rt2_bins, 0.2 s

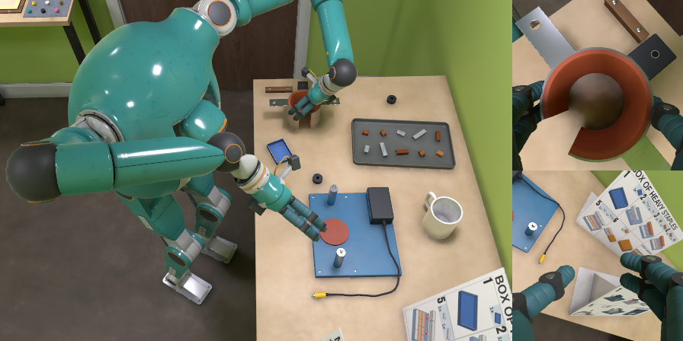R 511 -174 376, 70 9 -71, 68 -39 62, 45, tips 0 -32 146, 12 30 146, -12 30 146. L 275 345 75, -46 10 -88, 22 98 0, 93, tips 0 56 146, 12 -55 147, -12 -54 147. Base. Camera 649 -608 1262, -28 47 -84, 88 48 -2

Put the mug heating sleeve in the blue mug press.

0 128 128 128 128 128 128 164 128 128 128 128 128 128 128 128 128 130 126 153 128 128 123 96 128 128 128 128 128 128 128 128 128 128 128 128
